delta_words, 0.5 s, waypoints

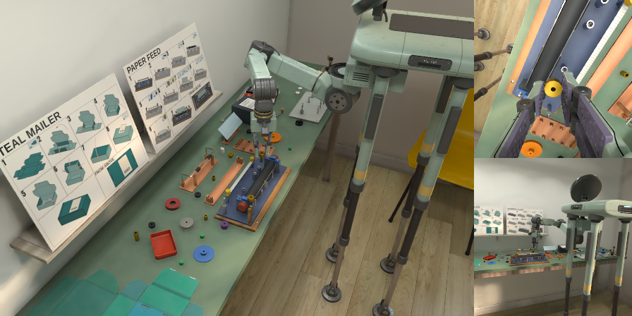R 88 892 1218, 0 100 0, -100 0 -2, 22. Base. Camera 1826, 0 61 80, 100 0 0

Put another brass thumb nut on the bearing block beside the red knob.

R up 1 near 1 cw 1 close 7 B480448445
